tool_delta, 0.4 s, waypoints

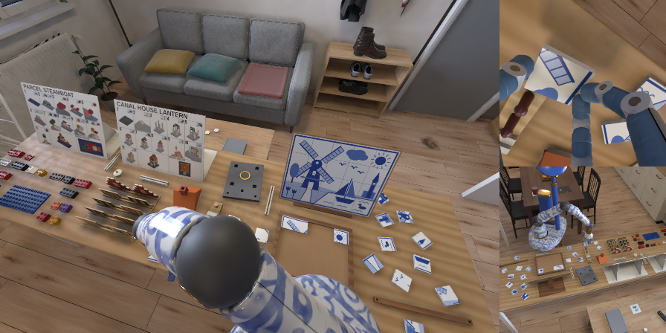R -238 729 170, 0 100 1, -98 0 20, 32, tips 0 -58 149, 5 4 145, -9 3 147. Base. Head 45 54. Camera 790, 0 81 59, 100 0 0

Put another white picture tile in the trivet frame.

R448366475501500553486t500504499i497497498m502498499 B500500500
